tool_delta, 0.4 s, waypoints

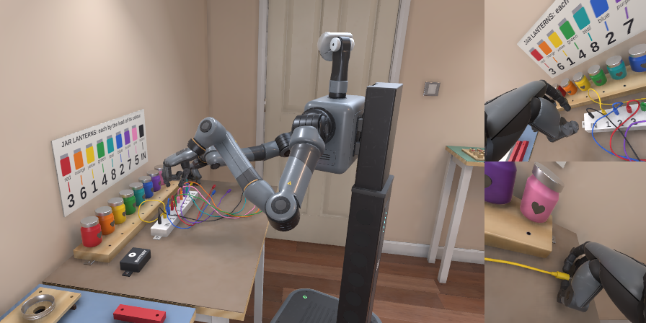R -233 618 1517, -1 100 0, -78 -1 62, 6, tips 17 31 107, 25 62 109, 6 44 74, -13 40 67. L -223 431 1064, -11 99 -3, 97 11 24, 9, tips 24 -26 124, 25 -67 125, 6 -35 75, -12 -33 68. Base. Camera 617, 0 31 95, 100 -1 0

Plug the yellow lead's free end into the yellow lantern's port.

R500500502500500500495t500504500i500494500m500500500r500500500 L500500500500500500499t500500500i500501500m500500500r500500500 B500500500
